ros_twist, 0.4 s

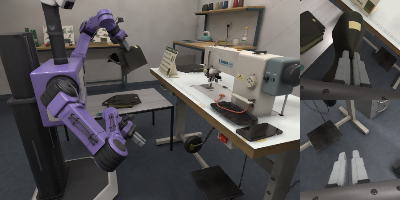R 392 -163 560, 68 -36 -64, -47 -88 0, 13. L 387 184 994, 52 37 -77, 58 -81 0, 8. Base. Camera 241 -959 1127, 22 90 -38, 97 -25 -1

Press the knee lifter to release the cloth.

right_twist: {linear: {x: 0.000, y: 0.000, z: 0.000}, angular: {x: 0.00, y: 0.00, z: 0.00}}
right_gripper: {position: 0.013}
left_twist: {linear: {x: 0.000, y: 0.000, z: 0.000}, angular: {x: 0.00, y: 0.00, z: 0.00}}
left_gripper: {position: 0.006}
cmd_vel: {linear: {x: -0.038, y: 0.000}, angular: {z: 0.000}}
